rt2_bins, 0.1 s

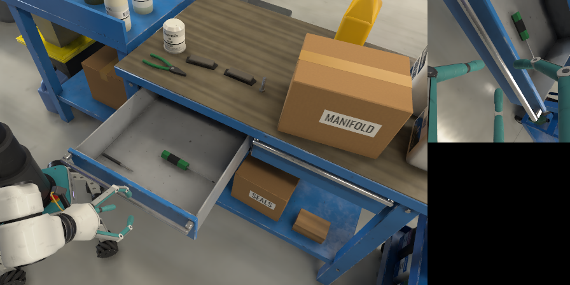R 367 -421 140, 53 44 -73, 83 -43 34, 54, tips 0 -33 200, 29 16 199, -29 17 199. Base. Camera 413 -845 904, 26 56 -78, 93 -35 6

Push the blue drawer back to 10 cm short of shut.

0 131 131 126 128 128 128 176 128 128 128 128 128 128 128 128 128 128 128 128
